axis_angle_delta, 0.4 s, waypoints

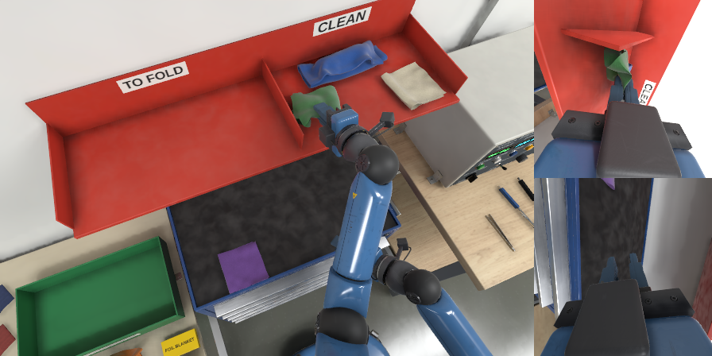R 481 -66 141, 75 39 -53, 47 24 85, 24. L 741 -105 386, 93 0 -38, 38 0 93, 6. Base. Camera 345 178 991, 42 -15 -90, -37 -93 -2

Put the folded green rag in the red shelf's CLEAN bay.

right position: 0.0 0.0 0.0
left position: -1.2 -1.0 -1.2; rotation: -0.02 1.00 0.04 0.4; gripper: 0.6
base: 0.0 0.0 0.0
